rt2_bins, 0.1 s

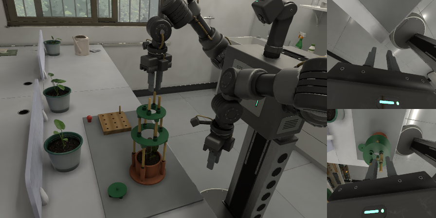R 503 -74 408, 0 0 -100, -94 -35 0, 24. L 390 201 247, 0 0 -100, -87 -50 0, 30. Base. Camera 814 666 773, -38 -78 -49, -92 39 8

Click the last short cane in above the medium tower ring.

0 129 111 122 128 128 130 195 128 128 128 128 128 128 186 128 128 128
